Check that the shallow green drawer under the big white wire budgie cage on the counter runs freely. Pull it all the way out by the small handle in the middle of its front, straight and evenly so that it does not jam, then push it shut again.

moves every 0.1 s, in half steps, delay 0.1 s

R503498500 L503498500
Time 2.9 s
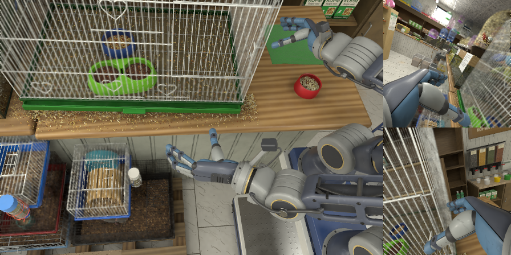C560 R567633401419549533538501592081t513490603i518589604m503590605r489590602e645606297 L509639322458523588590499544081t513510603i518411604m503411605r489410602e621591272

Lt500501500i500498500
Lt500507497i500492496m500495498r500498499
Lt500514493i500486492m500490494r500492496
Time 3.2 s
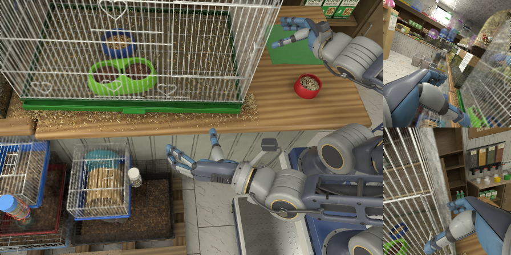C560 R567633401419549533538501592081t513490603i518589604m503590605r489590602e645606297 L509639322458523588590499544081t513511603i518410604m503410605r489410602e621591272

Lt499517489i500481487m500483488r500488493
Lt500514489i500485490r500483488
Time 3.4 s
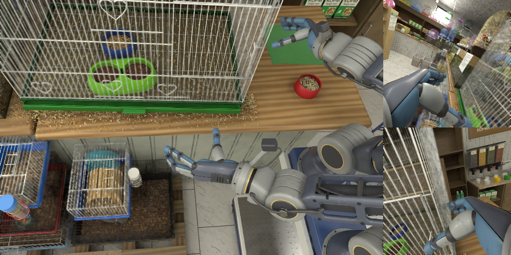C560 R567633401419549533538501592081t513490603i518589604m503590605r489590602e645606297 L509639322458523588590499544081t513520599i518403601m503404601r489405600e621591272

Lt499508492i500491492m500491493
Lt501504495i500496495m500494495r500492493
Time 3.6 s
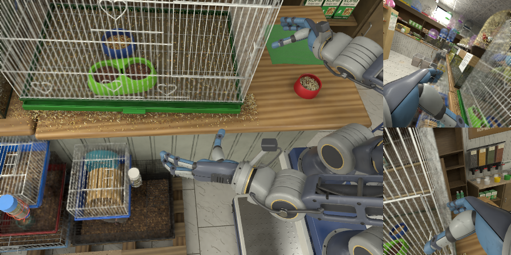C560 R567633401419549533538501592081t513490603i518589604m503590605r489590602e645606297 L509639322458523588590499544081t512529592i518392593m503394594r489395593e621591272

Lm500496497r500496497
Lt501500500i500501500m500500501r500501500
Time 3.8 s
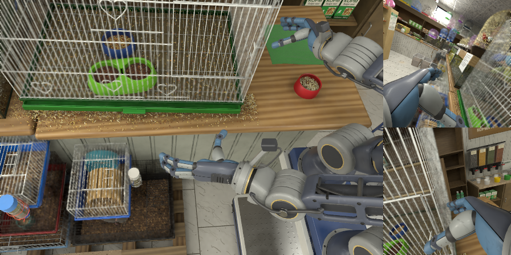C560 R567633401419549533538501592081t513490603i518589604m503590605r489590602e645606297 L509639322458523588590499544081t512531589i518391591m503391592r489390589e621591272

L497506506497502500500t500493507i500512509m500511509r500512509
L489516514496504499500t500488509m500512509
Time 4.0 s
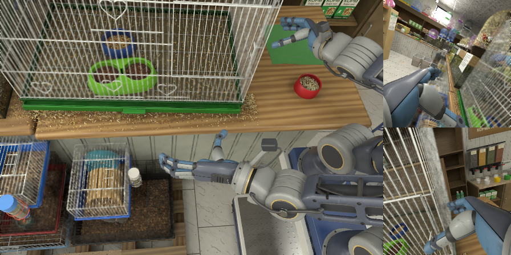C560 R567633401419549533538501592081t513490603i518589604m503590605r489590602e645606297 L509639322458523588590499544081t513531590i518391591m503391592r489391589e621591272

L477530523493506499500t500489508i500512508m500512508r500512508
L467542530492506500500i500505503m500506503r500505503
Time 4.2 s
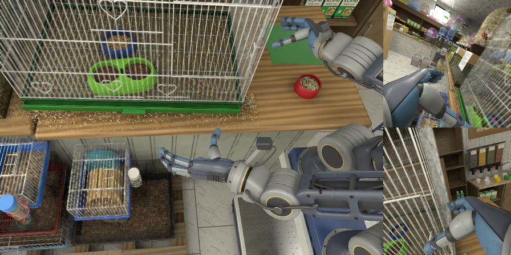C560 R567633401419549533538501592081t513490603i518589604m503590605r489590602e645606297 L507642324460525588591499542081t513523596i518401598m503400599r489400596e619591276

L460556539487510499500t500496502i500504502m500504502r500503502
L452566548484512496500t500498502i500499500m500500501
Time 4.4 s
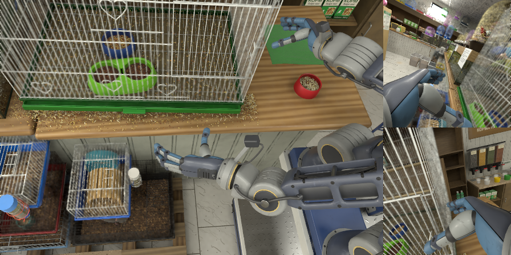C560 R567633401419549533538501592081t513490603i518589604m503590605r489590602e645606297 L504646326461528588592500540081t513519598i518404600m503403601r489403598e614592285

L448574552484512496500t500497501i500506503m500504502
L449576554483512497500t500505498i500501501m500501501
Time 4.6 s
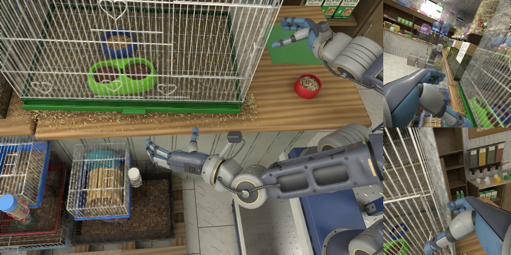C560 R567633401419549533538501592081t513490603i518589604m503590605r489590602e645606297 L497656333467535588594501534081t513517600i518404600m503404602r489404599e607596296

L449574554483514497500t500498500e430554575
L450572555484514496500t500486503i500507502m500504500e435560568
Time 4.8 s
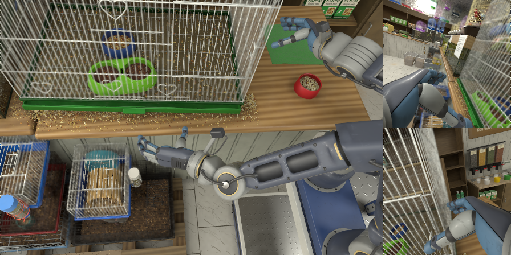C560 R567633401419549533538501592081t513490603i518589604m503590605r489590602e645606297 L492665339472541587596502529081t513519599i518407602m503406603r489404599e598601305

L452574556484512496500t500497501i500499500m500499500
L452574556484512499500i500498499m500498499
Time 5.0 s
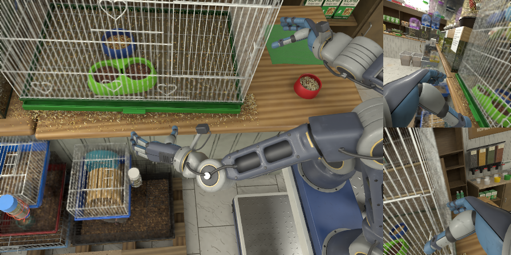C560 R567633401419549533538501592081t513490603i518589604m503590605r489590602e645606297 L487671344477546586597502525081t513514601i518408602m503407603r489404599e591608313

L453572558484512499500
L455572559483512497500e445568538
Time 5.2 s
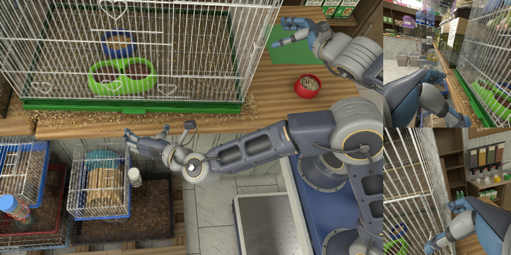C560 R567633401419549533538501592081t513490603i518589604m503590605r489590602e645606297 L480682352483552583598502519081t513514601i518407602m503405602r489404599e584615318

L457574559483514497500e448572535
L460574562484514496500e450574530
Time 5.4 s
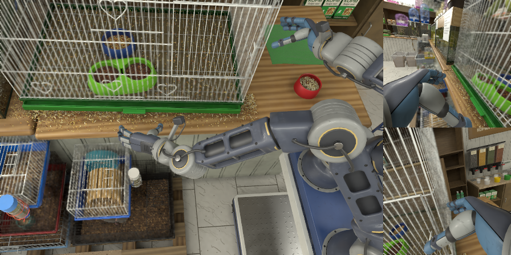C560 R567633401419549533538501592081t513490603i518589604m503590605r489590602e645606297 L475691359488558581599502514081t513515600i518406601m503405602r489404599e578622322

L462570561484512496500
L467568564484512499500
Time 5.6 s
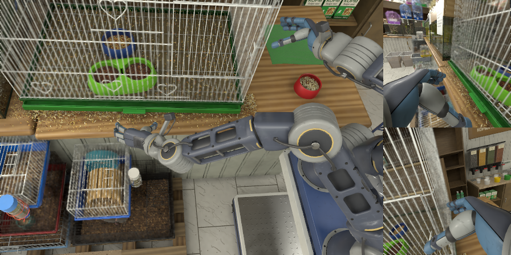C560 R567633401419549533538501592081t513490603i518589604m503590605r489590602e645606297 L471699365493563577600501508081t513515600i518406601m503405602r489404599e572630325

L474560556487508499500
L483548548493504499500
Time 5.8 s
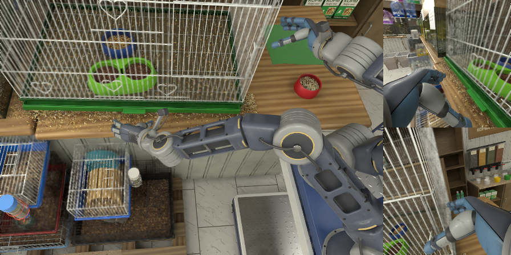C560 R567633401419549533538501592081t513490603i518589604m503590605r489590602e645606297 L468705371496567575600501505081t513515600i518406601m503405602r489404599e567639327

L490536538
L497526528
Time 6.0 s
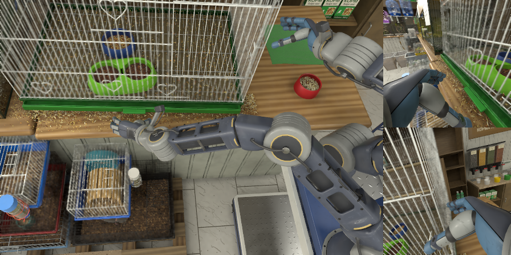C560 R567633401419549533538501592081t513490603i518589604m503590605r489590602e645606297 L466712377498569572600500503081t513515600i518406601m503405602r489404599e564645328

L501514518
hold
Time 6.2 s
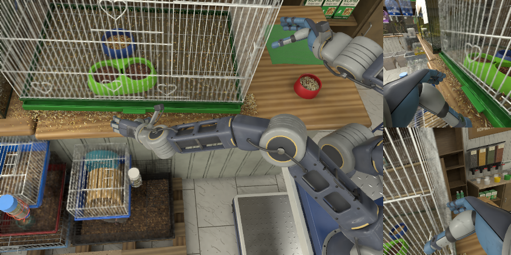C560 R567633401419549533538501592081t513490603i518589604m503590605r489590602e645606297 L465715380498569572600500503081t513515600i518406601m503405602r489404599e563648329

hold
L501498499
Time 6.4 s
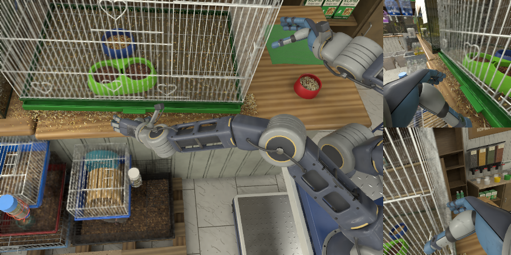C560 R567633401419549533538501592081t513490603i518589604m503590605r489590602e645606297 L465715380498569572600500503081t513515600i518406601m503405602r489404599e563649330

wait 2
L503496497
hold
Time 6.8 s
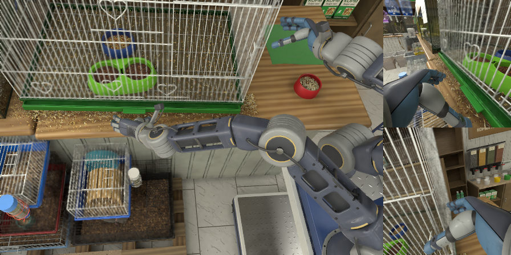C560 R567633401419549533538501592081t513490603i518589604m503590605r489590602e645606297 L465715380498569572600500503081t513515600i518406601m503405602r489404599e563649330

L503496500
hold
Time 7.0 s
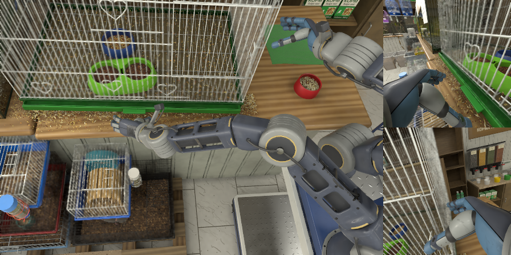C560 R567633401419549533538501592081t513490603i518589604m503590605r489590602e645606297 L465715380498569572600500503081t513515600i518406601m503405602r489404599e563649330

hold
L503504506e500512508
L501514513
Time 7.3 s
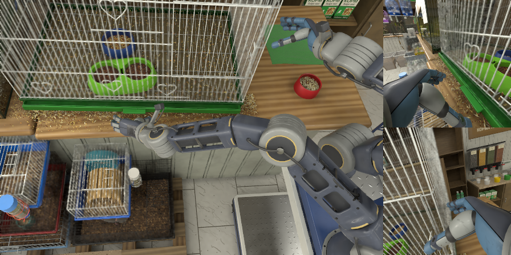C560 R567633401419549533538501592081t513490603i518589604m503590605r489590602e645606297 L465715380498569573600500503081t513515600i518406601m503405602r489404599e563649330

L503522523500502500500
L501526527
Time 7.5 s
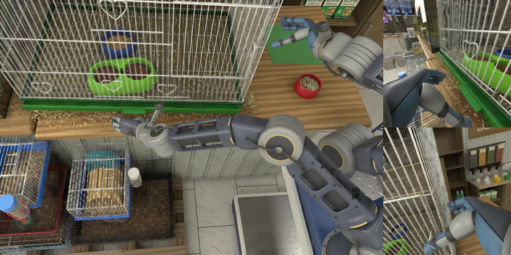C560 R567633401419549533538501592081t513490603i518589604m503590605r489590602e645606297 L465718382498569573600500503081t513515600i518406601m503405602r489404599e564651331

L503526528
L503524528
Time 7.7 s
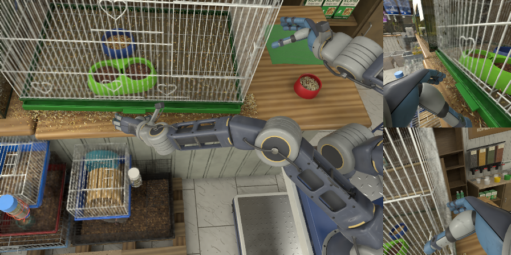C560 R567633401419549533538501592081t513490603i518589604m503590605r489590602e645606297 L465720385499569572600500502081t513515600i518406601m503405602r489404599e563654332

L503520528
L501518524
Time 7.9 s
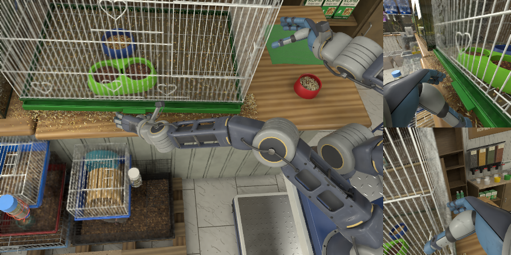C560 R567633401419549533538501592081t513490603i518589604m503590605r489590602e645606297 L465724389499569572600500502081t513515600i518406601m503405602r489404599e562657333

L503512520
L501510516t500499500r500502501
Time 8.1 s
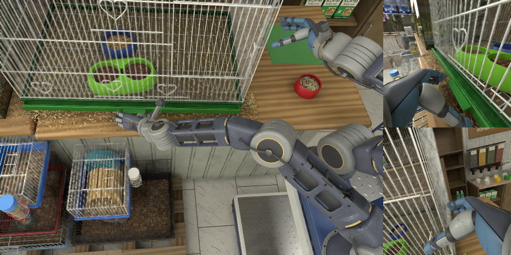C560 R567633401419549533538501592081t513490603i518589604m503590605r489590602e645606297 L465726391499569573600500502081t513515600i518406601m503405602r489404599e562660333

L501504513t500492502i500503501m500502500
L501502507t500499501i500502501m500502501
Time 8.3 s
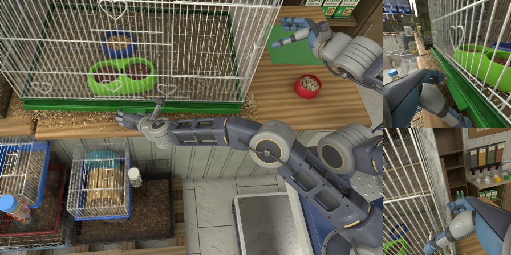C560 R567633401419549533538501592081t513490603i518589604m503590605r489590602e645606297 L465727393499569572600500502081t513515600i518406601m503405602r489405600e562662334

L501500504t500491503i500505502m500503501
Lt500479503i500511503m500506501
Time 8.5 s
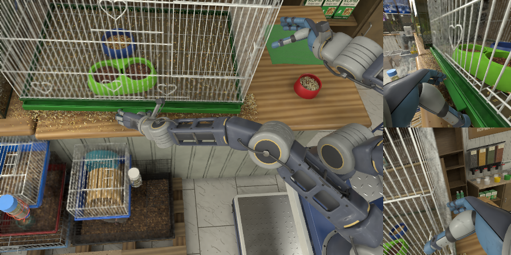C560 R567633401419549533538501592081t513490603i518589604m503590605r489590602e645606297 L465727394499569572600500502081t513512602i518408602m503406602r489406600e562663334

L503498500t500503499i500498499m500499500
Lt500499500i500500501m500500501r500504502
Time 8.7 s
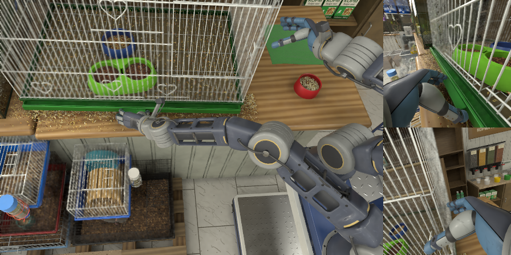C560 R567633401419549533538501592081t513490603i518589604m503590605r489590602e645606297 L465727394499569572600500502081t513504604i518412603m503408603r489406600e562663334

Lt500487502i500507502m500503501
Lt501466502i499521505m500513503r500507502
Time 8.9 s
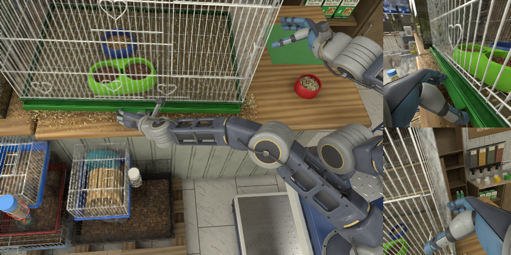C560 R567633401419549533538501592081t513490603i518589604m503590605r489590602e645606297 L465727394499569573600500502081t513506603i518410603m503408603r490408601e562663334

Lt500510498i500499500m500502501r500503501
Lm500510501r500512500
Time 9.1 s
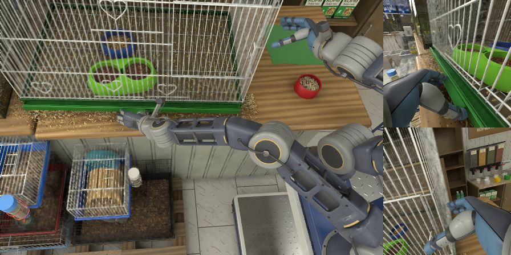C560 R567633401419549533538501592081t513490603i518589604m503590605r489590602e645606297 L466727394499569573600500502074t513501605i518413605m503415605r490412602e562663334

Lt500490501i500509502m500503500r500509500
Lt500471501i500518503m500508500
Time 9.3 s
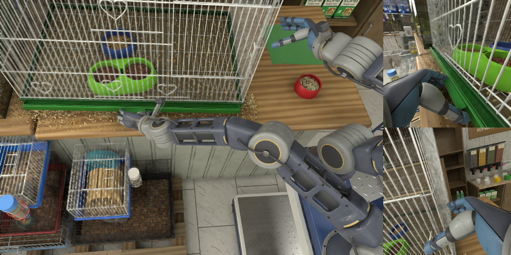C560 R567633401419549533538501592081t513490603i518589604m503590605r489590602e645606297 L465727394499569573600500502081t513507604i518412604m503415605r490415603e562663334

Lt501458497i499524502m500509500r500501500
Li499524502
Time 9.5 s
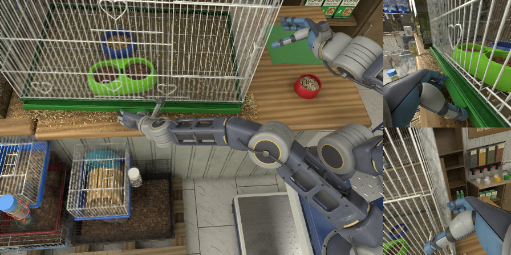C560 R567633401419549533538501592081t513490603i518589604m503590605r489590602e645606297 L465727394499569572600500502072t513501605i518414605m503420605r490421602e562663334

Li499527502m501506500r500501500
Lt502465496i499529502m501502500
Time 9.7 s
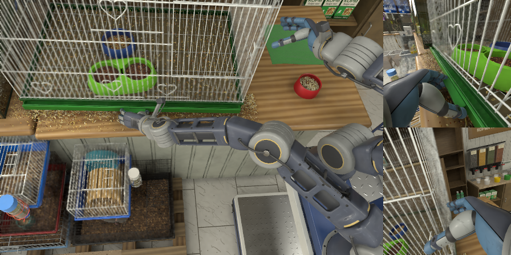C560 R567633401419549533538501592081t513490603i518589604m503590605r489590602e645606297 L466727394499569573600500502068t513499605i518413604m503425605r490421602e562663334

Lm501500500
hold
L499496496
L500496486
L499496473
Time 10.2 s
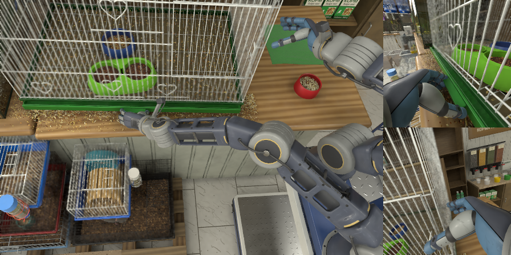C560 R567633401419549533538501592081t513490603i518589604m503590605r489590602e645606297 L466727394499569573600499502068t513499605i518413605m503425605r490422602e562663334

L500496458
L500496443e501478493
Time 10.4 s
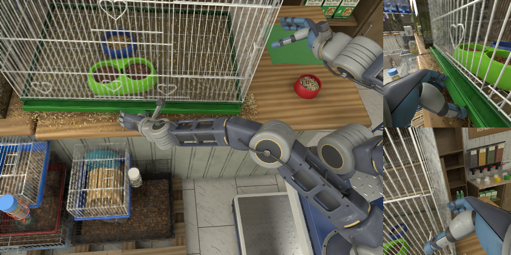C560 R567633401419549533538501592081t513490603i518589604m503590605r489590602e645606297 L466727392499569573600500502068t513499605i519413605m503425605r490422602e562661333

L500496429e500476492
L499496417e496474484
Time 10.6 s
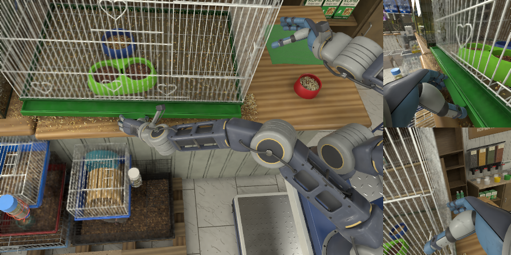C560 R567633401419549533538501592081t513490603i518589604m503590605r489590602e645606297 L466727386499569573600499502068t513499605i519413605m503425605r490422602e562659333

L499496408
L499496402
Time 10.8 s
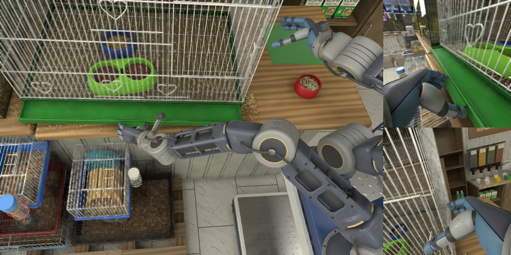C560 R567633401419549533538501592081t513490603i518589604m503590605r489590602e645606297 L466727378499569573600499502068t513500605i519413605m503425605r490422602e562656331

L500496401
L500496401e486482472
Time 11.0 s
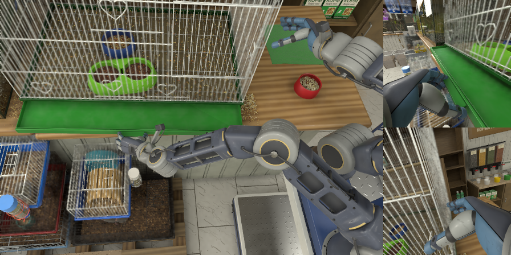C560 R567633401419549533538501592081t513490603i518589604m503590605r489590602e645606297 L466727368499569573600500502068t514500605i519413605m503425605r490422602e561653329

L499496402e486486472
L500496401e482488467
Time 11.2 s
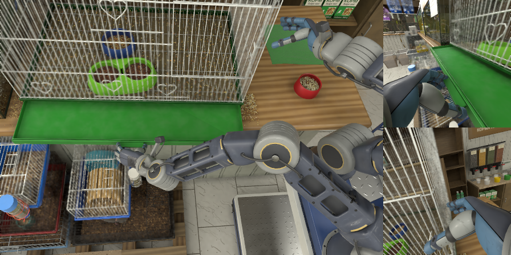C560 R567633401419549533538501592081t513490603i518589604m503590605r489590602e645606297 L467727358499569573600500502068t514500605i519413605m503425605r490422602e559651326

L500496401e480488463
L499496402e477492460
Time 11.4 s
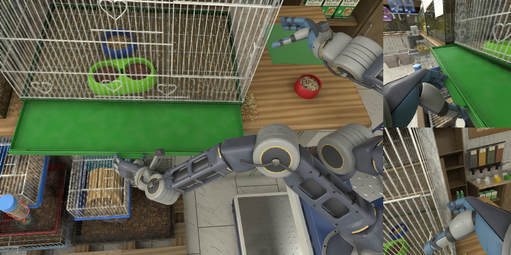C560 R567633401419549533538501592081t513490603i518589604m503590605r489590602e645606297 L467727350499569573600500502068t514500605i519413605m503425605r490422602e558649322

L497496401e477494458
L499496402e477498458
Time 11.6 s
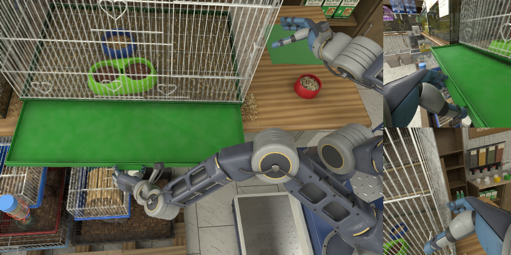C560 R567633401419549533538501592081t513490603i518589604m503590605r489590602e645606297 L467727337499569573600500502068t514500605i519414605m503426605r490422602e556648318

L499496414
L497496426
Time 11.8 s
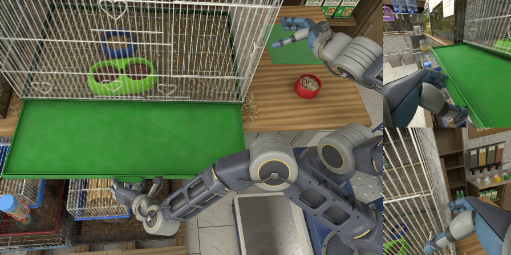C560 R567633401419549533538501592081t513490603i518589604m503590605r489590602e645606297 L467727329499569573600500502068t514500605i519414605m503426605r490422602e553647314

L497496441
L497496452
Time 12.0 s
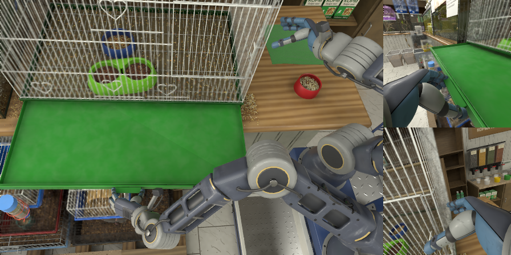C560 R567633401419549533538501592081t513490603i518589604m503590605r489590602e645606297 L467727321499569573600500502068t514501605i519414605m503426605r490422602e552647310

L497494463
L499494473
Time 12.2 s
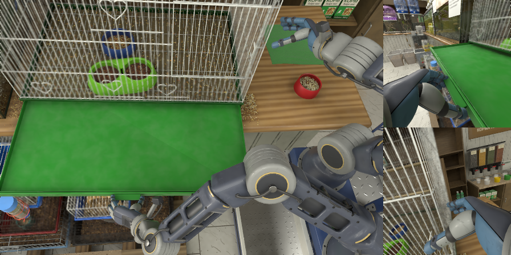C560 R567633401419549533538501592081t513490603i518589604m503590605r489590602e645606297 L467727315499569573600500502068t514501605i519414605m503426605r490422602e551647308

L497496480
L497496483e496506496
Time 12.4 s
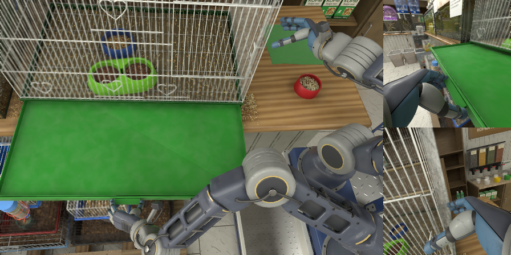C560 R567633401419549533538501592081t513490603i518589604m503590605r489590602e645606297 L468727312499569573600500502068t514501605i519414605m503426605r490422602e550647306

L497494486
L497496489
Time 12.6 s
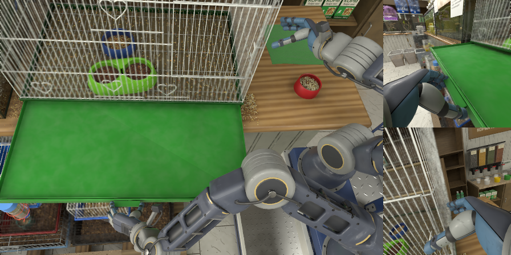C560 R567633401419549533538501592081t513490603i518589604m503590605r489590602e645606297 L468727310499569572600500502068t514501605i519414605m503426605r490422602e550647306

L497496489
L497496489
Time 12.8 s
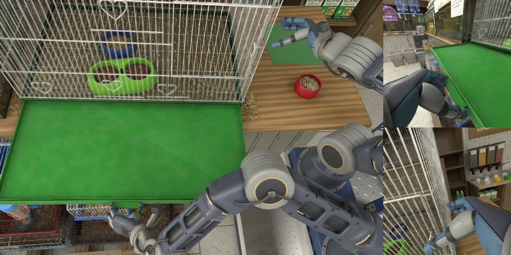C560 R567633401419549533538501592081t513490603i518589604m503590605r489590602e645606297 L468727309499569573600500502068t514501605i519414605m503426605r490422602e549647305

L497494489499500501500
Lt499464496i497526501m500502500
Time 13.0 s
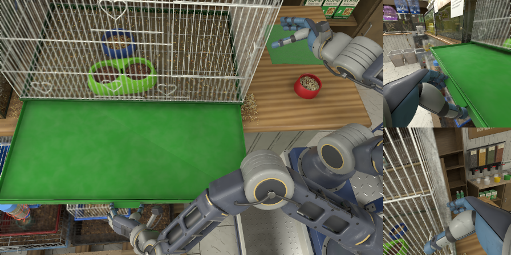C560 R567633401419549533538501592081t513490603i518589604m503590605r489590602e645606297 L468727309499569573600500502068t515501605i519414605m504426605r490422602e549647305

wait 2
L496496501
L497496514
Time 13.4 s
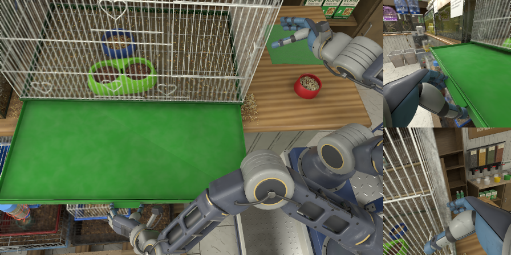C560 R567633401419549533538501592081t513490603i518589604m503590605r489590602e645606297 L468727309499569572600500501067t514501605i518415605m503427605r490422602e549647305

L497494534
L497496551
